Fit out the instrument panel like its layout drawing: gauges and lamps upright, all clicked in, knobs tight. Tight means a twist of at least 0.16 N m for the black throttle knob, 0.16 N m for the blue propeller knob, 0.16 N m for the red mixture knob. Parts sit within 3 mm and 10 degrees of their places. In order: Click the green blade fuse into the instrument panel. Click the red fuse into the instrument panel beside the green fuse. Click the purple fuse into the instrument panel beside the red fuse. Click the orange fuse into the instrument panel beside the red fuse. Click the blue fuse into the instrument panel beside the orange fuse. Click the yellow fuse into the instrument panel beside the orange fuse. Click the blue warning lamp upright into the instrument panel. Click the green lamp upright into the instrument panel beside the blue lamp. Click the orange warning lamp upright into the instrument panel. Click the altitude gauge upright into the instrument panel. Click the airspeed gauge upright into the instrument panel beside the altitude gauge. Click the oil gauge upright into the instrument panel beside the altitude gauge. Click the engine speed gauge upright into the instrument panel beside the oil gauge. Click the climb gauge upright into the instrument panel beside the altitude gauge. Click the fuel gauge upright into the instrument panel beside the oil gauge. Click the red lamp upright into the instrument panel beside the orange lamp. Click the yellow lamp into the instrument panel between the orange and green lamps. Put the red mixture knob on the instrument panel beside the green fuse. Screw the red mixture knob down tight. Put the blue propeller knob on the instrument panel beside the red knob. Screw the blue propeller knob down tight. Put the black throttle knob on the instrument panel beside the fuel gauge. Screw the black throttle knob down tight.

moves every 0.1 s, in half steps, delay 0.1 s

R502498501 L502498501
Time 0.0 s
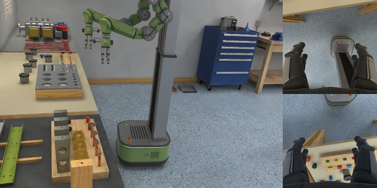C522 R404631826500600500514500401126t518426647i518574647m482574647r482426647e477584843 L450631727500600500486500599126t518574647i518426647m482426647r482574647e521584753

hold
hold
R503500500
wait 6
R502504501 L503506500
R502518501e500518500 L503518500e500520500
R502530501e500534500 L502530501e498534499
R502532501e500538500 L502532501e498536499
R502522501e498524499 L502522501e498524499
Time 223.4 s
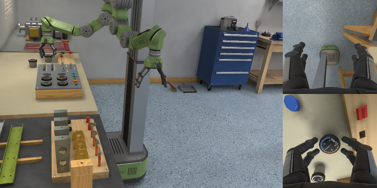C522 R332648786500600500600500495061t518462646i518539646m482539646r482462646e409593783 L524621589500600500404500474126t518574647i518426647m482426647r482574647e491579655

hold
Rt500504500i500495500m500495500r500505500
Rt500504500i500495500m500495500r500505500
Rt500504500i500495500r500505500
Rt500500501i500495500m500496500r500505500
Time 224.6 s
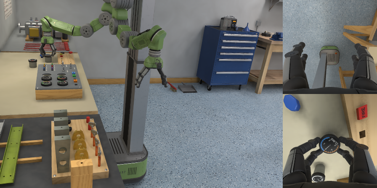C522 R332648785500600500600500495043t519470646i518529646m482526646r482473646e409593783 L524621589500600500404500474126t518574647i518426647m482426647r482574647e491579655

Rr500552467
Rt499537482
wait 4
R502492501
R502480501
R502456497502502501500
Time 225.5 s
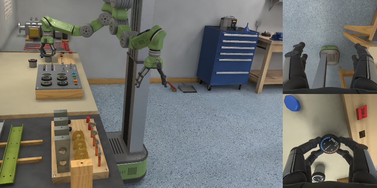C522 R332645785500600500600500494041t520471645i518529646m482525645r482474646e409593783 L524621589500600500404500474126t518574647i518426647m482426647r482574647e491579655

R505436489502504501500
R512424469500506500500
R518424449500508500500
R522436425500510500500
R527454408498510499500
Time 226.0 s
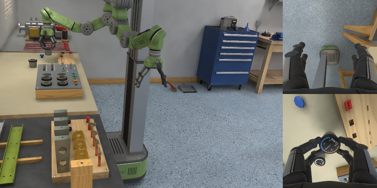C522 R336628772499600501599501487041t520472645i518529646m482525645r482474646e410588779 L525621589500600500404500474126t518574647i518426647m482426647r482574647e491579655

R530472398498510499500
R532484395498510499500
R532492395498510499500
R532496397498510499500
R532498397498510499500
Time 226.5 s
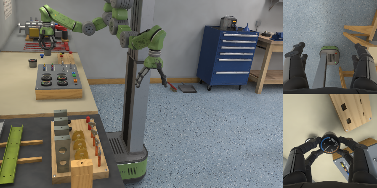C522 R345625743500600501597501477041t520472645i518529646m482525645r482474646e413588770 L524621589500600500404500474126t518574647i518426647m482426647r482574647e491579655

R534498396498510499500
R534498396498510499500
R532498395497510500500
R532498397499510502500
R532498397500510500500i501447467m501450468r501551468
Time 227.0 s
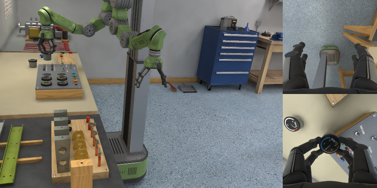C522 R353625713500600501595501468041t520472645i518529646m482525645r482474646e412588758 L524621589500600500404500474126t518574647i518426647m482426647r482574647e491579655

R532496397498510499500i501447467m501450468r501551468
R532496397497510500500i501447467m501450468r501551468
R532498397497510500500i501447467m501450468r501551468
R531498396497510500500i501447467m501450468r501551468
R531498396497510500500i502447467m501450468r502551468
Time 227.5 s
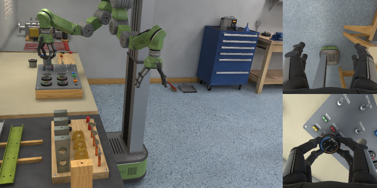C522 R362625684500600501591500459041t520472645i518529646m482525645r482474646e410584741 L524621589500600500404500474126t518574647i518426647m482426647r482574647e491579655

R531498399497510500500i502447467m502450468r502551468
R529500410497508500500i502447467m502450468r502551468
R523504428497506500500i502447467m502450468r502551468
R515508456496504502500i502447467m502450468r502551468
R507510480i502447467m502450468r502551468
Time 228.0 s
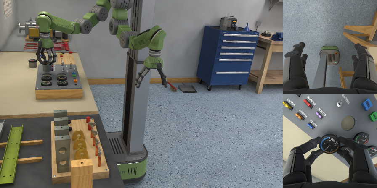C522 R367627665500600501589500454041t520472645i518529646m482525645r482474646e410577728 L525621589500600500404500474126t518574647i518426647m482426647r482574647e491579655

R504508495i502447467m502450468r502551468
R502504501i502447467m502450468r502551468
R499500504500500500500i502447467m502450468r502551468
Ri502447467m502450468r502551468e500476503
Ri502447467m502450468r502551468
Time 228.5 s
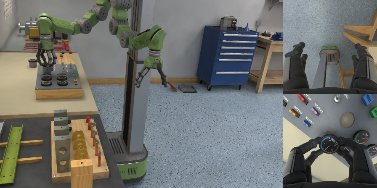C522 R367628664500600501588500453041t520472645i518529646m482525645r482474646e410577727 L524621589500600500404500474126t518574647i518426647m482426647r482574647e491579655

Ri502447467m502450468r502551468e502478504
Ri502447467m502450468r502551468e502478504
R502498504i502447467m502450468r502551468
Ri502447467m502450468r502551468e502480504
R504498505i502447467m502450468r502551468
Ri502447467m502450468r502551468
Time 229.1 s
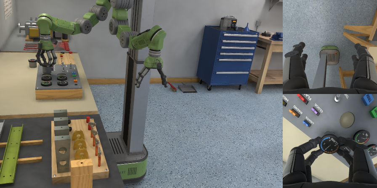C522 R367629664500600500589500453041t520472645i518529646m482525645r482474646e410577728 L524621589500600500404500474126t518574647i518426647m482426647r482574647e491579655

Rt498536483i502447467m502450468r502551468
Ri502447467m502450468r502551468
Ri503447467m503450468r503551468
R499498502i503447467m503449468r503551468
R498502499i503447467m503449468r503551468
R498506499500498500500i503447467m503449468r503551468
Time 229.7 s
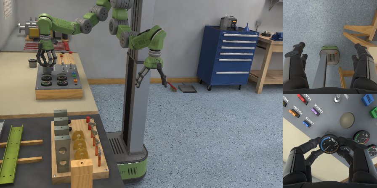C522 R367629664500600501589500453041t519471645i518529646m482525645r482474646e410576727 L525621589500600500404500474126t518574647i518426647m482426647r482574647e491579655

R502506501i503447467m503449468r503551468
R502508504i503447467m503449468r503551468
R502512504i503447467m503449468r503551468
R500514503i503447467m503449468r503551468
R500516503i503447467m503449468r503551468
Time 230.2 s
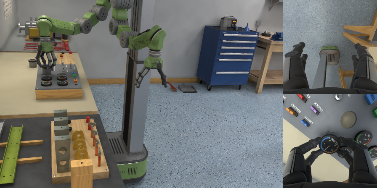C522 R367632663500600501589500454041t519471645i518529646m482525645r482474646e410577727 L525621589500600500404500474126t518574647i518426647m482426647r482574647e491579655

R500514503i503447467m503449468r503551468
Ri503447467m503449468r503551468
Ri503447467m503449468r503551468
Ri503447467m503449468r503551468
Ri503447467m503449468r503551468
Ri503447467m503449468r503551468
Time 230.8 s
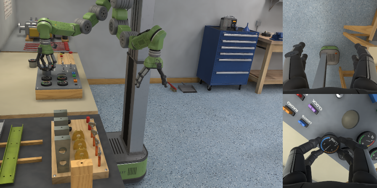C522 R367635663500600501589500454041t519471645i518529646m482525645r482474646e410577727 L525621589500600500404500474126t518574647i518426647m482426647r482574647e491579655

Ri503447466m503449467r503551468
Ri503447466m503449467r503551468
R502496501i503447467m503449468r503551468
Ri503447467m503450468r503551468
Ri503447467m503449468r503551468
Ri503447467m503449467r503551468
R502500504i503447467m503449467r503551468
R502514504i503447467m503449468r503551468
R502528504i503447467m503450468r503551468
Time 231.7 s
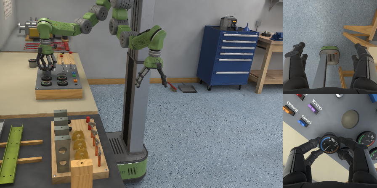C522 R367637663500600501589500454041t519471645i518529646m482525645r482474646e410577727 L525621589500600500404500474126t518574647i518426647m482426647r482574647e491579655

R500530503i503447467m503449467r503551468
R500526503t499529489i503457479m503459479r503542480
R502516504t499510498i501483496m501484496r501516496
R502504501t500499500i500500501m500500501r500500501
Rt500499500i500501500m500501500r500499500
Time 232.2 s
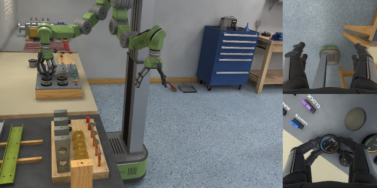C522 R367642663500600501589500454044t519469646i518530647m482527646r482472647e410578727 L524621589500600500404500474126t518574647i518426647m482426647r482574647e491579655

Rt500499499i500501499m500501499r500499499
R502498504t500499499i500501499m500501499r500499499
R502496504t500498500i500502500m500503500r500498500
R501488506t500498500i500502500m500503500r500498500
R503478507497500500500m500502500
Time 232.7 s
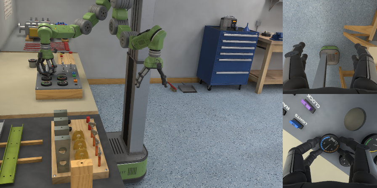C522 R367641663500600501589500454051t519466645i518533646m482530646r482469646e410578728 L524621589500600500404500474126t518574647i518426647m482426647r482574647e491579655

R501480506t499500500m500504500r500496500
R502486504t499501501i500498500m500498500r500503500
R500494503t499507501i500492500m500496500r500505500
Rt500510501i500490500r500505500
R502502504t500504500i500496500m500496500r500505500
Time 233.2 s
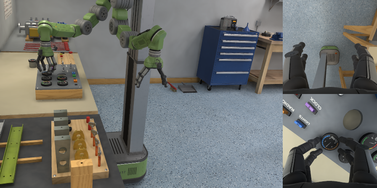C522 R367639664500600499589500454039t518472646i518528646m482529646r482472646e410579728 L525621589500600500404500474126t518574647i518426647m482426647r482574647e491579655

R503500502t500504500i500496500m500496500r500504500
Rt500501500i500499500m500500501r500501500
Rt500509498i500487497m500489498r500511497
R500500503t500501500i500499500m500499500r500501500
R500504503t500506499i500492498m500491498r500509498
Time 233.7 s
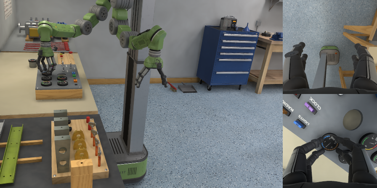C522 R367639664500600500589500454024t519479645i518519645m482521645r482480645e410579728 L525621589500600500404500474126t518574647i518426647m482426647r482574647e491579655

R500512503t500497501i500505501m500503501r500496501
R500520503500500500500i500504501r500496501
R502532504t500495502i500506502
R502544504t499494502i500507502m500506502
R502544504i500508503r500495502
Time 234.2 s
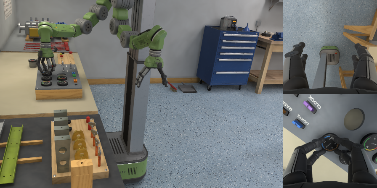C522 R367640664499600499589501454023t519480645i518519644m482520645r482480645e410577727 L525620590500600500404499474126t518574647i518426647m482426647r482574647e491579655

R502542504t499493503i500509503m500507503r500494502
R502526504t499493503i500510504m500508503
R502510504t499489503i500515504m500513503r500490502
R502500504t499483503i500521503m500520503r500484502
R501496506t499483502i500521502m500520502r500484502
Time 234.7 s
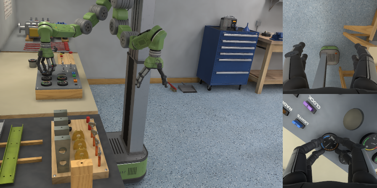C522 R367640663500600500589500454040t518469648i518525646m482530647r482471647e410578728 L524621589500600500404500474126t518574647i518426647m482426647r482574647e491579655

Rt500497500i500520502m500506500r500495500
R504494505t501504499i500501500m500496499r500502499
Rt501506499i500493499r500505499
R502498504i500491499m500495499
R500508503i500494499
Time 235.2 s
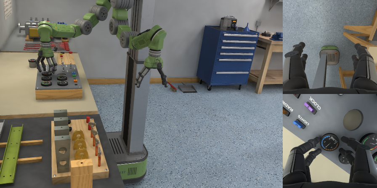C522 R367640664500600500589500454050t519468647i518534647m482532647r482468647e410579728 L525621589500600500404500474126t518574647i518426647m482426647r482574647e491579655

R500516503t500504500m500497500r500503500
R502514501t500506500i500495500m500495500r500505500
R500508503t500503500i500495500m500495500r500505500
Rt500500499i500499500m500499500r500505500
Rt500510497i500488497m500488497r500511497
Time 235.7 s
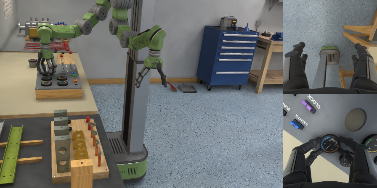C522 R367642664500600500589500454045t519470647i518531647m482530647r482472647e410579728 L525621589500600500404500474126t518574647i518426647m482426647r482574647e491579655

Rt500527490i500465486m500466486r500533486
Rt499539481i500449471m500449471r500550471
Rt499541479i500446467m500447467r500552467
R503498502r500551468
R503494502
R503490502i500447468
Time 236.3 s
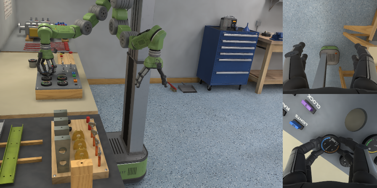C522 R367642664500600500589500454039t520474646i518529646m482527646r482474646e410579728 L524621589500600500404500474126t518574647i518426647m482426647r482574647e491579655

R503488502
hold
hold
R503492502t499531487i500457480m500457479r500542479
R503496502t500511497i500484496m500484496r500516496
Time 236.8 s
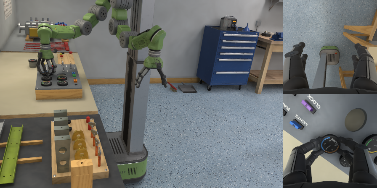C522 R367642664500600500589500454039t520474646i518529646m482527646r482474646e411579728 L524621589500600500404500474126t518574647i518426647m482426647r482574647e491579655

Rt500499500i500500501m500501500r500500501
Rt500499500i500501500m500501500r500499500
Rt500499500i500501500m500501500r500499500
Rt500499499i500502499m500501499r500499499
Rt499496500i500505500m500505500r500495500
R500496503t499495500i500506500m500506500r500494500
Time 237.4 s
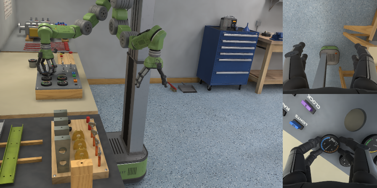C522 R367642664500600500589500454048t520469646i518533646m482531646r482469646e410579728 L524621589500600500404500474126t518574647i518426647m482426647r482574647e491579655

R500492503t498496501i500503501
R500484503m500502500r500498500
R500476503r500499500
R493472517500502500500t500496500i500503500m500504501r500496500
R479474539500506500500
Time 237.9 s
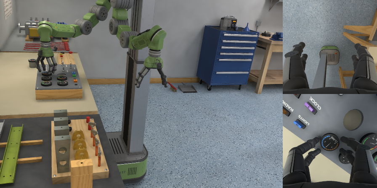C522 R366638665500600499589500454056t518464647i518536647m482536646r482464647e410579729 L525621589500600500404500474126t518574647i518426647m482426647r482574647e491579655

R465484561500510500500
R456490577500514500500r500498500
R449494587501516498500t500499500i500501500
R447496590501516498500
R446498592502516501500
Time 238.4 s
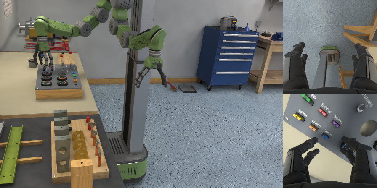C522 R353635687500600499581499442062t518461647i518539647m482539647r482461647e407585741 L524621589500600500404500474126t518574647i518426647m482426647r482574647e491579655

R446498592502516501500
R444498590501518498500
R445500593501518498500
R445500593502516501500
R446500592502516501500
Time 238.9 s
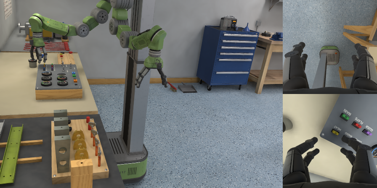C522 R337635712500600499571499429062t518461647i518539647m482539647r482461647e402587752 L524621589500600500404500474126t518574647i518426647m482426647r482574647e491579655

R446498592500516500500
R446498592500516500500
R446500592502516501500
R446504592502518501500
R451510585502516501500
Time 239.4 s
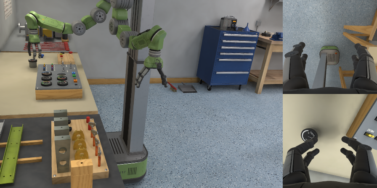C522 R324636734501600499560499420062t518461647i518539647m482539647r482461647e394586762 L525621589500600500404500474126t518574647i518426647m482426647r482574647e491579655

R457512573502512501500
R472516552500508500500
R487518525499506502500
R496516509
R502508504
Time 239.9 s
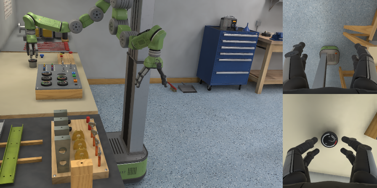C522 R316640746500600499554499416062t518461647i518539647m482539647r482461647e390585767 L524621589500600500404500474126t518574647i518426647m482426647r482574647e492579655

R503502502
hold
hold
R502514504
R503528502
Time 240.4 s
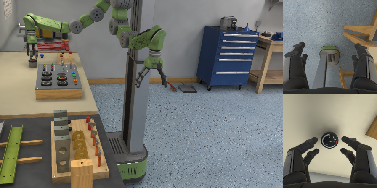C522 R317642746500600499554499416062t518461647i518539647m482539647r482461647e391585767 L525621589500600500404500474126t518574647i518426647m482426647r482574647e492579655

R503530502502500501500
R502524501
R500516503500500500500
R500508503
hold
